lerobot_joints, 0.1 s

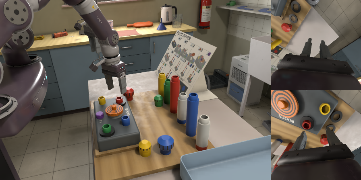R joints -41 48 7 91 0 31 3, 411 113 135, 4 3 -100, -61 79 0, 67. L joints 30 10 22 109 0 39 0, 354 359 248, 0 -1 -100, -51 86 -1, 30. Torso joints 807. Base. Camera 333 -693 538, 17 87 -46, 97 -23 -7
{"right_j1.pos": -40.7, "right_j2.pos": 47.5, "right_j3.pos": 7.1, "right_j4.pos": 90.7, "right_j5.pos": -0.4, "right_j6.pos": 31.4, "right_j7.pos": 3.5, "right_grip.pos": 71, "left_j1.pos": 30.2, "left_j2.pos": 10.4, "left_j3.pos": 22.0, "left_j4.pos": 109.0, "left_j5.pos": 0.4, "left_j6.pos": 38.8, "left_j7.pos": 0.3, "left_grip.pos": 32, "t1.pos": 807.1, "forward.pos": 0.0, "left.pos": 0.0, "turn_left.pos": 0.0}

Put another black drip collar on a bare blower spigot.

{"right_j1.pos": -44.6, "right_j2.pos": 54.3, "right_j3.pos": 4.3, "right_j4.pos": 81.3, "right_j5.pos": 0.0, "right_j6.pos": 38.3, "right_j7.pos": 6.5, "right_grip.pos": 71, "left_j1.pos": 36.3, "left_j2.pos": 9.2, "left_j3.pos": 22.0, "left_j4.pos": 110.0, "left_j5.pos": -0.2, "left_j6.pos": 38.9, "left_j7.pos": 0.9, "left_grip.pos": 32, "t1.pos": 806.9, "forward.pos": 0.0, "left.pos": 0.0, "turn_left.pos": 0.0}
